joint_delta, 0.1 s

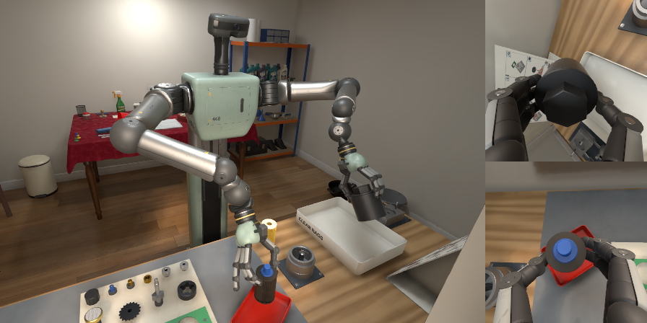R joints 85 36 -102 94 -45 -36 -138, 708 -151 134, 66 5 -75, 8 -100 0, 49, tips 0 -34 144, 23 31 146, 0 33 146, -23 79 145. L joints 105 52 -106 110 -63 -27 160, 658 267 252, 63 4 -78, -74 -28 -61, 84, tips 0 51 144, 23 -46 146, 0 -51 146, -23 -43 146. Torso joints 770. Base. Camera 1136 -472 710, -80 44 -42, 46 88 5

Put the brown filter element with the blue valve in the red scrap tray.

R497513495488519507482485t500538484i500470490m500468490r500500500 L500501500501500500500485t500457490i500524497m500524498r500523497 B500500500
